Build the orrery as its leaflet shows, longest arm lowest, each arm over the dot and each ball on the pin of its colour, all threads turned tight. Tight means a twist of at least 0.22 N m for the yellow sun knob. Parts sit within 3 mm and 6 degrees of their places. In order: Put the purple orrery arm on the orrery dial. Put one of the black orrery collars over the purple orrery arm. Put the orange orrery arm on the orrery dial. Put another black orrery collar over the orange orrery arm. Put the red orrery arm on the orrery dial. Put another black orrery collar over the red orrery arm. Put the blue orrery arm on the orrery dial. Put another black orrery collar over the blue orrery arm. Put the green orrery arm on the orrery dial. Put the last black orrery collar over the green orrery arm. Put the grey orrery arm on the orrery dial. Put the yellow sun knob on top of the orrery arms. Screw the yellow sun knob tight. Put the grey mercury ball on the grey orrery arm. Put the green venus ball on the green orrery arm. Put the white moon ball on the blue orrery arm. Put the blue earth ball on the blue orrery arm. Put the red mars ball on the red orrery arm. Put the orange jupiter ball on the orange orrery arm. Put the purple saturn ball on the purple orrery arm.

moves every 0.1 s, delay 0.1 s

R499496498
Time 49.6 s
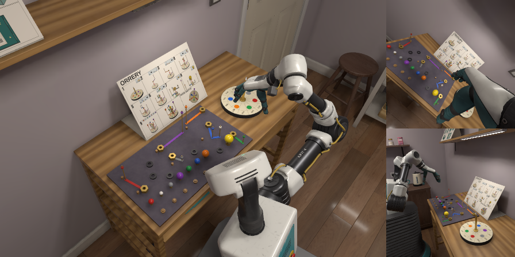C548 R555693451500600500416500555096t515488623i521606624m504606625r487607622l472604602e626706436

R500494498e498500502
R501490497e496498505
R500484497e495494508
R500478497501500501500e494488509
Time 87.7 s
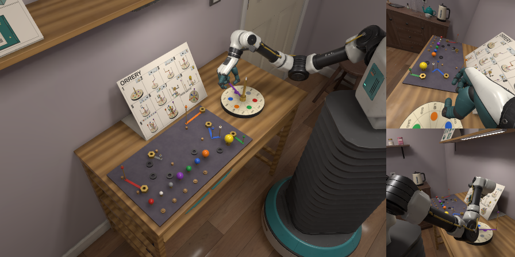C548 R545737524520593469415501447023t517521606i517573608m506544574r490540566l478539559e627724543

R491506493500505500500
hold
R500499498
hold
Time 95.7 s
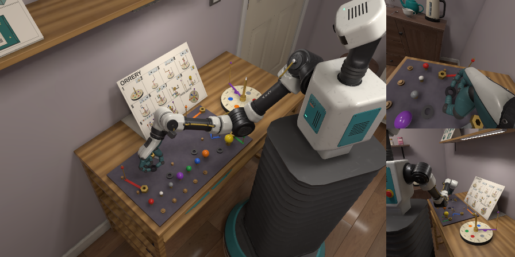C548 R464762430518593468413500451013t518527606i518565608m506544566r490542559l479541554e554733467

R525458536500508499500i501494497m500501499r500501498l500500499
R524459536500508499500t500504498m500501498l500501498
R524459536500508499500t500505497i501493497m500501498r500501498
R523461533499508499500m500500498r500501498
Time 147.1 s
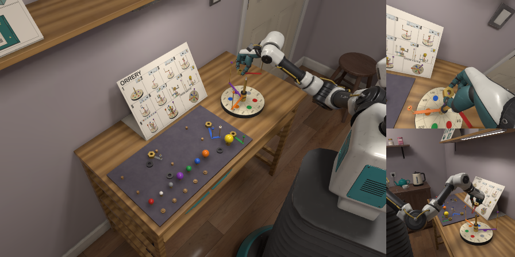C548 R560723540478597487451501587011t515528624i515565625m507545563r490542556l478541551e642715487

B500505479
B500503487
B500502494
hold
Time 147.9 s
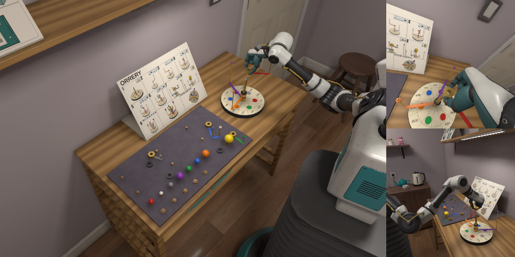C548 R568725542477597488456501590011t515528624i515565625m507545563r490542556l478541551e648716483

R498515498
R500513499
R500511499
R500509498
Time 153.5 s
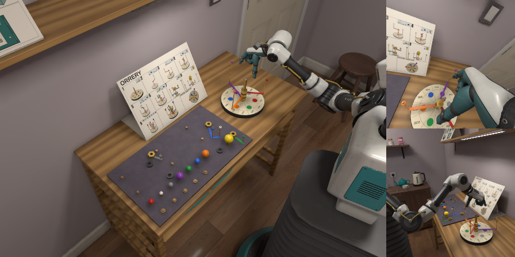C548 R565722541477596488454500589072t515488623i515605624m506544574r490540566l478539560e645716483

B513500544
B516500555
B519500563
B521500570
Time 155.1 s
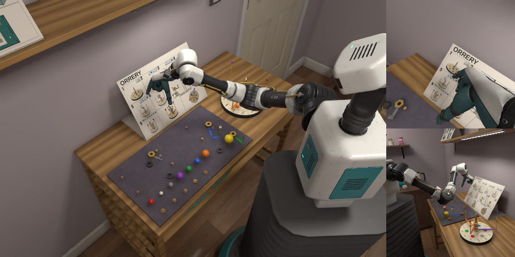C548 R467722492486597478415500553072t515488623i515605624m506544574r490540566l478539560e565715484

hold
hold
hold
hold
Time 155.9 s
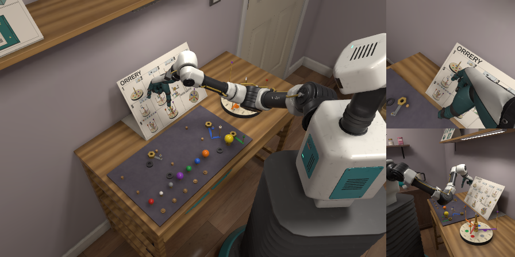C548 R467724489488596477412500548056t515498625i515595626m506544574r490540566l478539560e565716483

R505520469498483501500t500509491i500489489
R505521466498482501500t501512483i501489483
R505523465498481501500t501510486i501490488
R505524464498481501500t501509493i501496497
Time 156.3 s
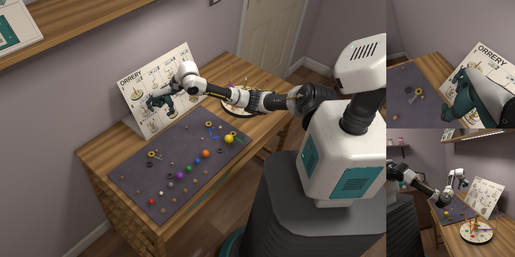C548 R469733477493596472404500527034t516512613i516579611m506544574r490540566l478539560e570720482

R505523464498481501500t499505499i500496499m500500499r500500499l501500499
R505523464498481500500t500502498i501497499m500500501r499500500l501500500
R505523465498481500500t500501498i500499498r500500501
R505524465498480500500i500499499m500500501r500500501
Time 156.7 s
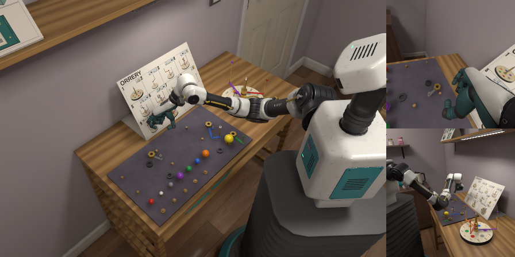C548 R471743462500595468400500500025t516519608i516573608m506544574r490540566l479539559e571726476

R505524465498481500500t500502499i500497499
R505523464497481500500t501508498i502490497m500500497r500500497l500500498
R505523464497481500500t500502499i500498499m500500499r500500499l500501500
R505522465498481499500i499503501l500500501
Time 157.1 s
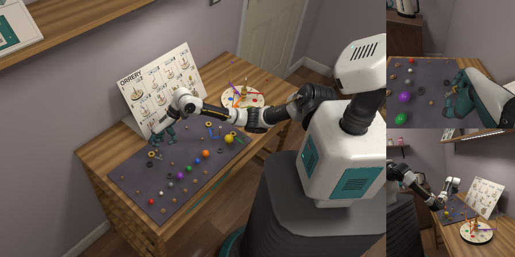C548 R473754448509594466404500473018t516523606i517568606m506544573r490540565l479539559e569731467

R504520468499483499500t500497501i499506502m500500502r500500501l500500501
R504517472499485499500m500500501r500500501
R503512480499489500500
R503507487499493500500
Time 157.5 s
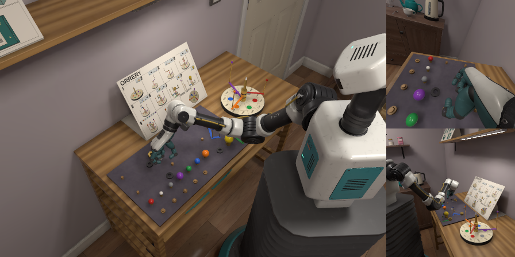C548 R475762436518593468413500451022t517521606i517573608m506544574r490540566l479539560e564735457

R502502493
R501500497
hold
hold
hold
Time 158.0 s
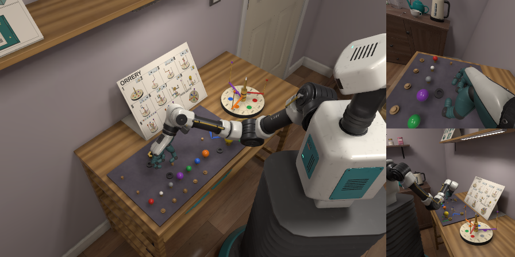C548 R476764434520593468415500448023t517521606i517573608m506544574r490540566l479539560e563735454

R503502495
R506507490
R509512486
R509514485
R508514488
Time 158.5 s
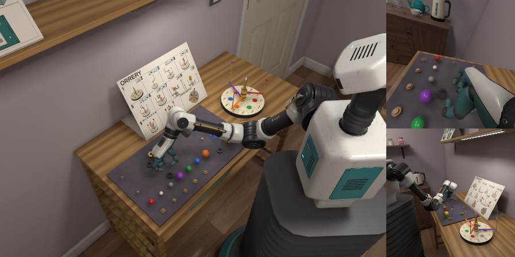C548 R477767431520593468415500448023t517521606i517573608m506544574r490540566l479539560e565737451

R505512491
R503511496
R501509498
R501505499
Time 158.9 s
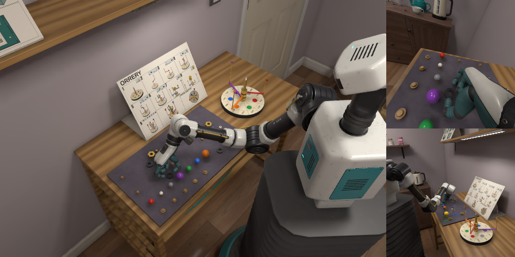C548 R479773427520593468415500448023t517521606i517573608m506544574r490540566l479539560e568739448

hold
hold
Rt501505500i501495500
hold
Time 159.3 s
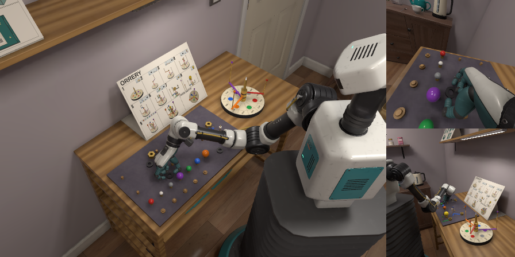C548 R479774427520593468415500448023t517521606i517573608m506544574r490540566l479539560e568740448

Ri500495500
Rt500502500i500495500
Ri501495500
Rt500502500i501495500
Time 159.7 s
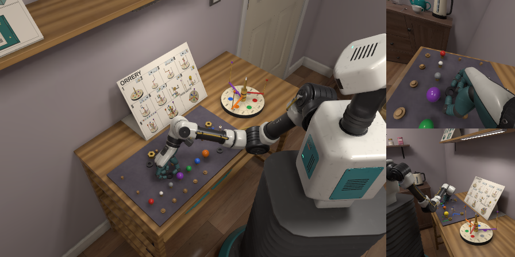C548 R479774427520593468415500448014t517526607i517566608m506544574r490540566l479539560e568740448

Rt500499500i500499500
Rt500501499i500498499m500500499r500500499l500500499
Rt500504498i500496497m500500497r500500497l501500497
Rt500503498i500497498
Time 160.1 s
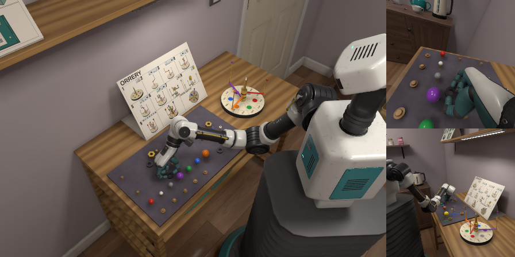C548 R479774427520593468415500448014t517526606i518565608m506544574r490540566l479539559e568740448

Rt500505498i501495498m500500497r500500497
Ri501494498m500500497r500500497l500500497
Rt500505498i501493498m500500497
Rt500506498i501492497m500500497r500500497
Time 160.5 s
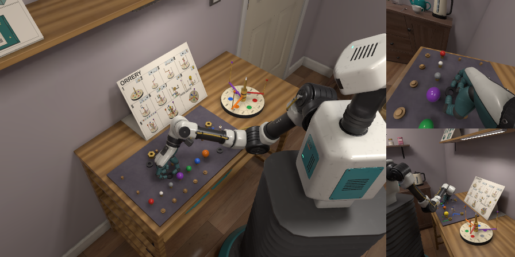C548 R479774427520593468415500448013t518527607i518565608m506544570r490540562l479539556e568740448

Rm500500497r500500497l501501498
hold
R501494499m500500497r500501498l500501498
R501486499
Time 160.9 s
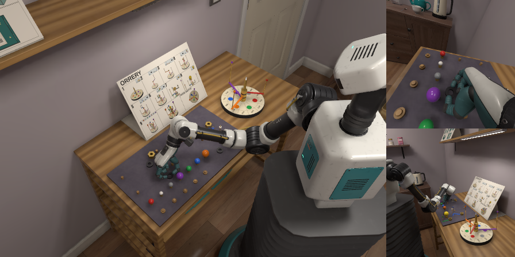C548 R479774427520593468415500448013t517527607i517565608m506544566r490540559l479540553e568740448

R501474503
R501464510t500505497i501494497m500501498r500501499l500501499
R502458521t500503498i501495498
R504458532500499500500t500502498i501496499m500500501r499502500l500501500
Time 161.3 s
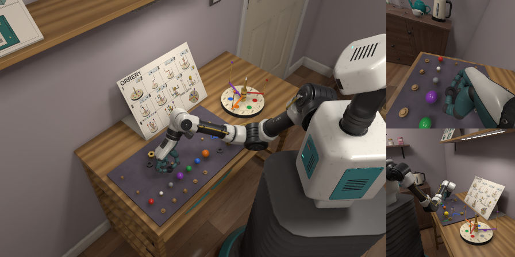C548 R479763430519593468415500448013t517527607i517565608m506544564r490541557l478541552e567738451

R505458539l500500501
R504459542t500503498
R504459542r500500501
R504458541
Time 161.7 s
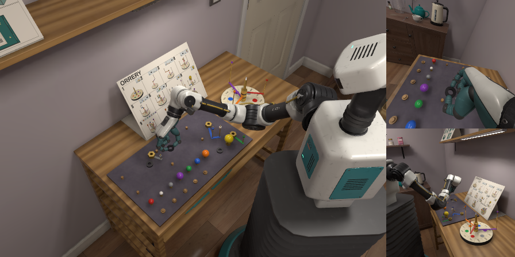C548 R481747446519593468415500447013t518527607i518565609m506544565r490542558l478541553e567729469

R504460539t499501499m500500501
R504464535l501500501
R504472528t500501499r500500501
R503479519m500500501l501499501
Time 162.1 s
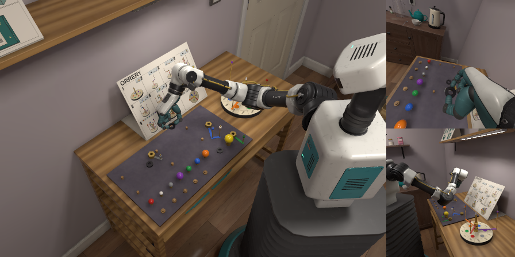C548 R482732462520593468415500447013t517527607i518565609m506544566r490542558l478541553e567715485

R502488511
R501493504
hold
hold
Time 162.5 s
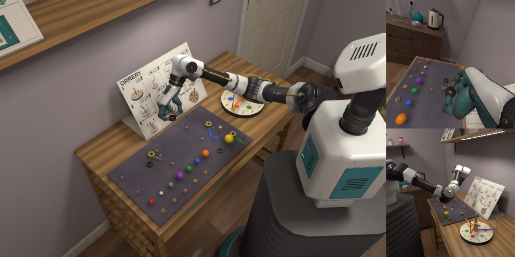C548 R482728467520593468415500447013t518527607i518565609m506544567r490542559l479540554e568710489

hold
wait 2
B498497493
B495492479
B491487465
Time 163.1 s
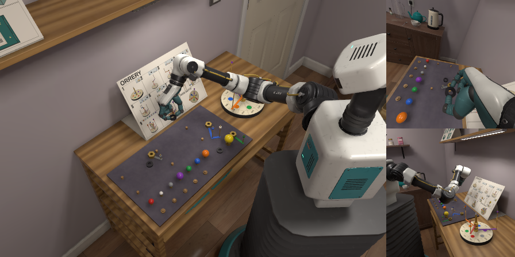C548 R484728469519593468414500448013t518527607i518565609m506544567r490542559l479540554e569710490

B488482453
B485477442
B483475435
B481473429
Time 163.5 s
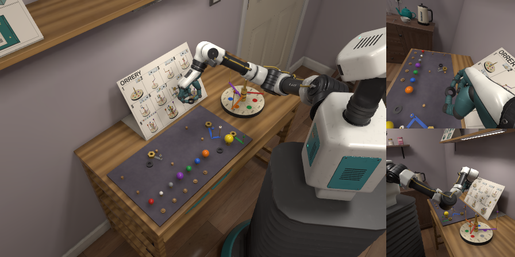C548 R505728496514593465407500462013t518527607i518565609m506544567r490542559l479540554e589710502

B480472427
B481473429
B482475433
B485478441
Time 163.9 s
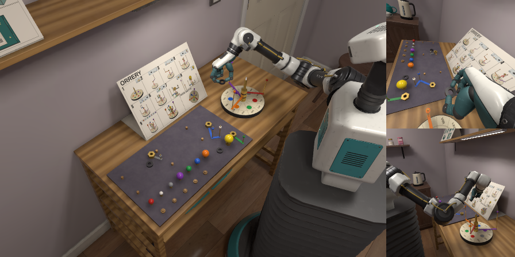C548 R541728527506593463401500483013t518527607i518565609m506544567r490542559l479540554e624710514

B488482451
B491486464
B494492478
hold
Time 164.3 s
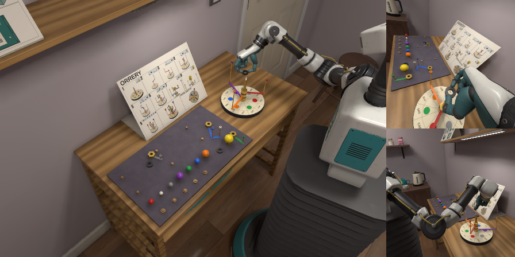C548 R566728541501593462400499497013t518527607i518565609m506544567r490542559l479540554e649710518

hold
hold
hold
R502499501500499500500
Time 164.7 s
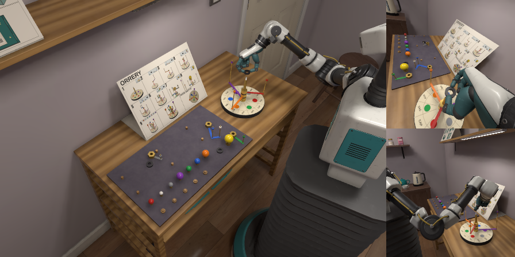C548 R566728541501593463400500497013t518527607i518565609m506544567r490542559l479540554e652710518

hold
hold
hold
R500499498
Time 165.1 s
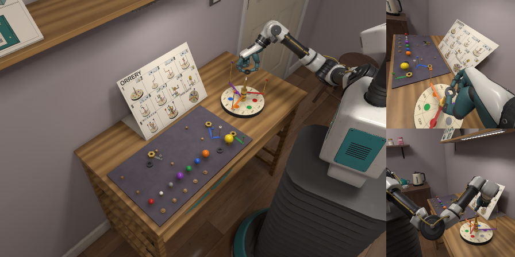C548 R567728542501593462400500497013t518527607i518565609m506544567r490542559l479540554e651710518

R500506497
R499514496
R499517496
R500514498
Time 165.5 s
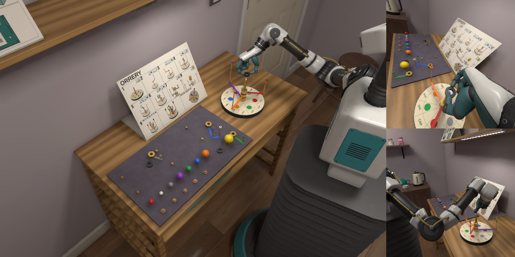C548 R566732541501593462400500496013t518527607i518565609m506544567r490542559l479540554e651712517

R501512498
R500511498
R500510499
R500511499
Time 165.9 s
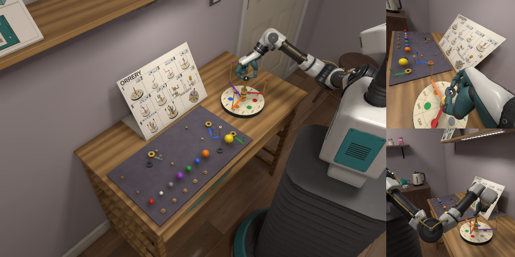C548 R566738541501593462400500496013t518527607i518565609m506544567r490542559l479540554e652714515

R501514499
R500518498
R500524498
R500527499
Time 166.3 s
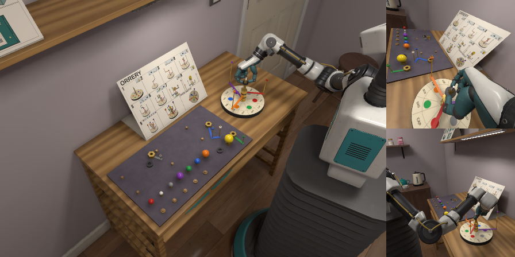C548 R566745541501593462400500496013t518527607i518565609m506544567r490542559l479540554e651717514

R500523499
R500515499
R501507498
hold
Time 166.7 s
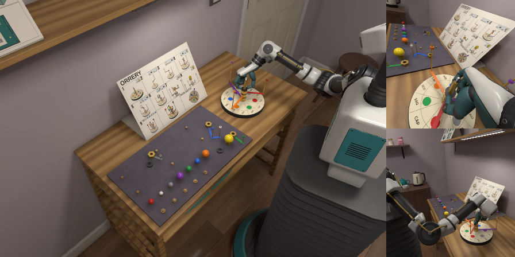C548 R566754541501593462400500496013t518527607i518565609m506544567r490542559l479540554e650720511

hold
R500498499i500496498
Rt500501500i500498499
Rt500499500i500501500
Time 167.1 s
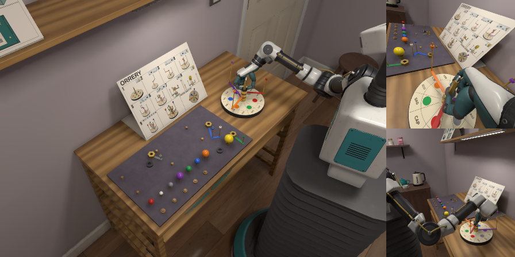C548 R566754541501593463400500496013t518527607i518565609m506544567r490542559l479540554e650720510

Rt500497500i500503500
Rt500494501i500505500
Rt499496500i499507500m500500503r500500502l500500502
Ri499505499m500499505r500499504l500498503
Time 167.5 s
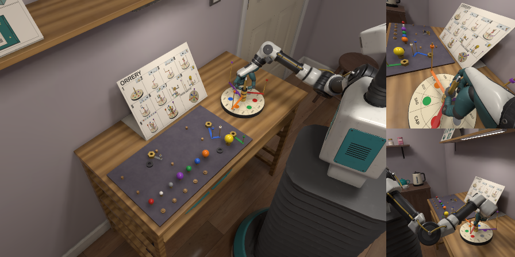C548 R566754541501593463400500496019t518523607i517569608m506544567r490542559l479540554e650720510

Ri499502499m500500505r500499504
Rm500500504r500498503l500499503
R500491498m500500503r500499503
R500482498r500500502
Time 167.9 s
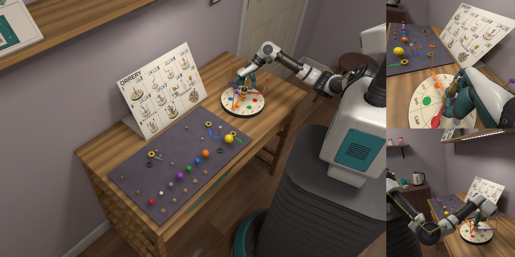C548 R566754541501593462400500496021t517522607i517572608m506544573r490540564l478538558e650720510

R500468499r500500502l501500501
R500457499
R498451497500499500500
R494452493500497500500
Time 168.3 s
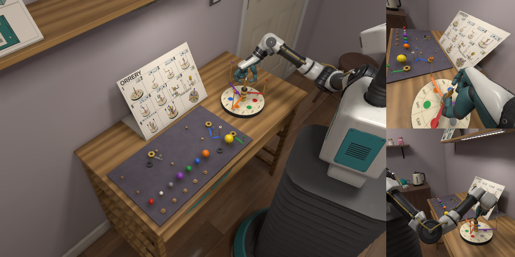C548 R566741541501593463400500496021t517522607i517572608m506543574r490540566l479539559e651717514

R485462487501494500500
R476474481501491500500
R466490473501487500500
R459503468502484500500
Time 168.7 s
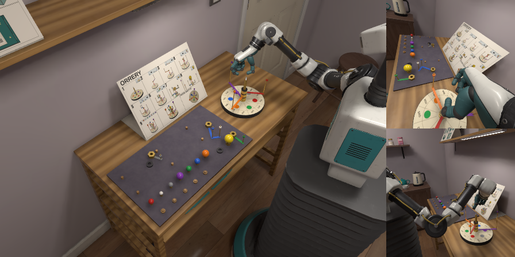C548 R559728535504593464401500487021t517522607i517572608m506543574r490540566l479539559e642715515

R454510464502482500500
R454512464503483500500
R455512464503483501500
R455512463503482501500
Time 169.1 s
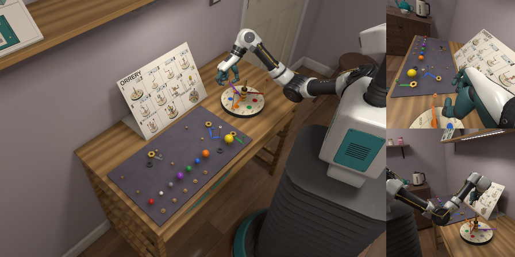C548 R541733522513594469407500464021t517522607i517572608m506543574r490540566l479539559e616719503

R457515465503482501500
R458521466502483502500
R464531470502486502500
R470539475502489501500
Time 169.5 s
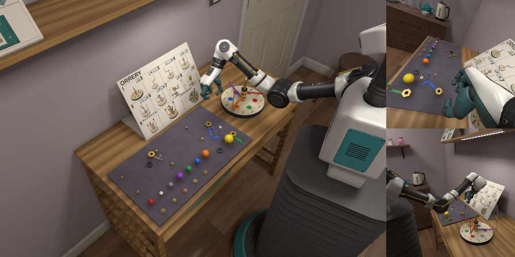C548 R524741508518595474419500442021t517522607i517572608m506543574r490540566l479539559e595715490

R480543483502492501500
R489542490
R496534496501499501500
R500523498
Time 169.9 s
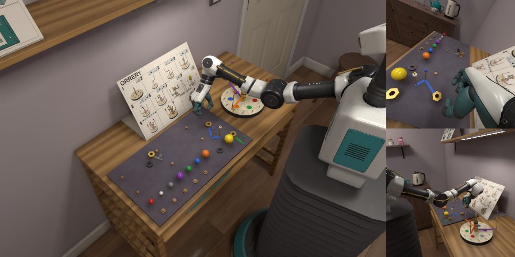C548 R516758502520595478425500434021t517522607i517572608m506543574r490540566l479539559e586710484

R500511499
hold
hold
hold
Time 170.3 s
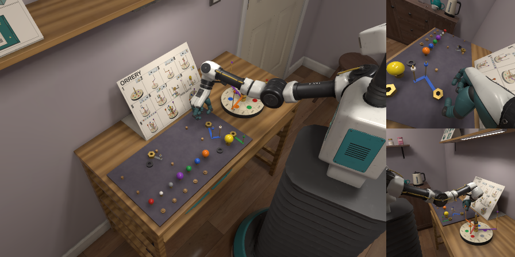C548 R516763503519596478425500434021t517522607i517572608m506543574r490540566l479539559e586709484

hold
R505502496
R509507492
R512512488
R512513487
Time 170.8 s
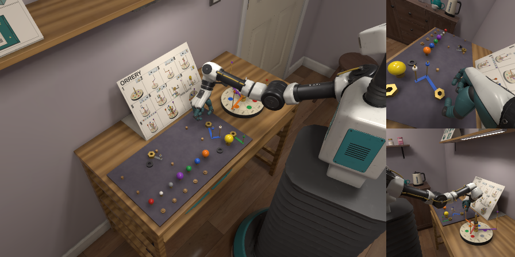C548 R518765501519596478425500434021t517522607i517572608m506543574r490540566l479539559e588712483

R511514490
R507513494
R503511497
R502509498
